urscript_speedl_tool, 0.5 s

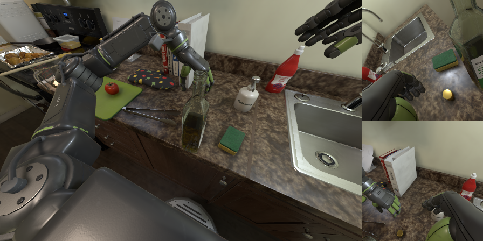R 215 57 222, -58 80 14, 29 4 96, 94, tips 15 -8 124, 21 101 126, 4 102 125, -13 102 122, -28 101 104. L 48 263 376, 0 100 0, -96 0 29, 61, tips 15 -9 125, 21 -84 125, 4 -84 125, -12 -83 122, -27 -85 109. Head 26 49. Camera 406, 0 76 65, 100 0 0

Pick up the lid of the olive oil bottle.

speedl(in_tool([-0.067, -0.027, 0.132, 0.13, 0.68, -0.16]), a=5) # right
rq_move(7) # right
set_thumb([0.000, 0.000, 0.000]) # right
set_index([0.000, 0.000, 0.000]) # right
set_middle([0.000, 0.000, 0.000]) # right
set_ring([0.000, 0.000, 0.000]) # right
set_little([0.000, 0.000, 0.000]) # right
speedl(in_tool([0.026, -0.070, 0.113, 0.00, 0.01, 0.64]), a=5) # left
rq_move(107) # left
set_thumb([0.000, -0.004, 0.000]) # left
set_index([0.000, 0.003, 0.000]) # left
set_middle([0.000, 0.003, 0.000]) # left
set_ring([0.000, 0.000, 0.000]) # left
set_little([0.000, 0.000, 0.000]) # left
set_head([0.00, 0.00])
